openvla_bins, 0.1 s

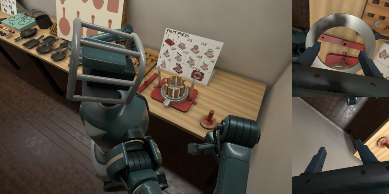R 212 203 512, 8 63 77, -29 -73 62, 69. L -83 -228 1078, 8 63 77, 58 -65 48, 88. Base. Camera 896, -8 -64 -77

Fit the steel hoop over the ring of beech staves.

128 128 128 128 128 128 159 142 122 117 129 135 137 227 128 128 128
